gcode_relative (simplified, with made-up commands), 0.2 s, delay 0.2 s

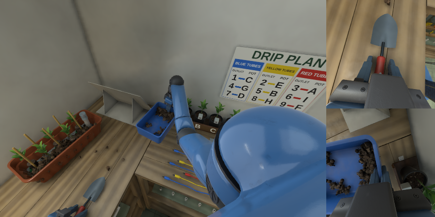R 601 -501 162, 16 9 -98, 35 -94 -3, 8. L 450 154 21, 31 -51 -81, -86 -51 0, 44. Base. Camera 97 -52 804, 57 -46 -68, -62 -78 0

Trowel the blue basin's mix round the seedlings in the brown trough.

T1 G91 G1 X0.0 Y0.0 Z0.0 A0.0 B0.0 C0.0 S0.0
T2 G91 G1 X-6.8 Y10.6 Z28.8
